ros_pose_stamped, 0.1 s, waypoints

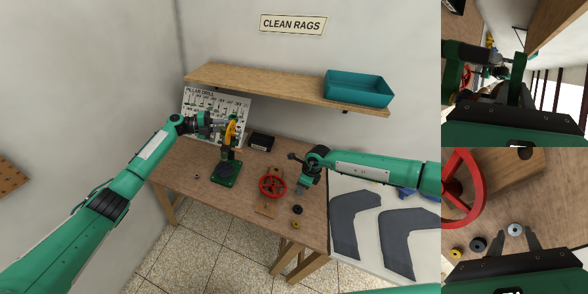R 554 -409 30, 0 0 -100, 75 -66 0, 45. L 700 -88 292, -13 -99 1, 1 1 100, 24. Head -5 42. Camera 141 -10 691, 74 -6 -67, -9 -100 0
right_pose: {position: {x: 0.5537, y: -0.4085, z: 0.0301}, orientation: {x: 0.911, y: 0.412, z: 0.002, w: 0.000}}
right_gripper: {position: 0.0448}
left_pose: {position: {x: 0.7002, y: -0.0879, z: 0.2918}, orientation: {x: 0.703, y: -0.043, z: -0.048, w: 0.708}}
left_gripper: {position: 0.0239}
head: {pan: -0.085, tilt: 0.734}

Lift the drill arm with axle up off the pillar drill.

right_pose: {position: {x: 0.5537, y: -0.4023, z: 0.0504}, orientation: {x: 0.911, y: 0.411, z: 0.000, w: 0.001}}
left_pose: {position: {x: 0.6999, y: -0.0880, z: 0.3144}, orientation: {x: 0.703, y: -0.041, z: -0.048, w: 0.708}}
left_gripper: {position: 0.0000}
head: {pan: -0.074, tilt: 0.733}
